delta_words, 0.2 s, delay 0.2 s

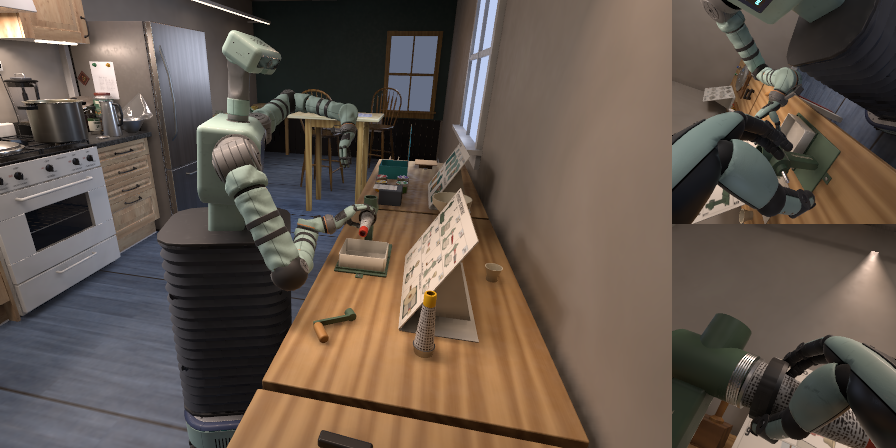R 111 450 1167, 85 38 35, 46 -87 -18, 52, tips 13 8 105, 20 75 105, 6 70 105. L 53 327 1441, 22 97 -6, 28 0 96, 45, tips 13 -10 104, 20 -68 106, 6 -68 105. Base. Camera 598, 1 37 93, 100 -2 0

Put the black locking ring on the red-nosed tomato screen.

R right 3 up 1 away 10 ccw 2 close 16t502521496i498486499m500493498 L tipaway 0 open 1t500501500i500500500 B500500500
